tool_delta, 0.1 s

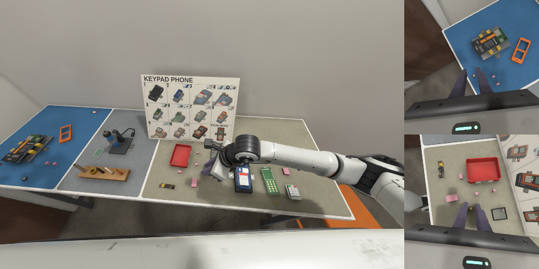R 15 534 233, -39 90 17, 40 0 92, 23. L -749 442 200, -38 91 19, 44 0 90, 29. Base. Head -2 52. Camera 560, 0 79 62, 100 0 0

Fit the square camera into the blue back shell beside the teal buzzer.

R500500501500500500500 L500500500 B500500500 E500500
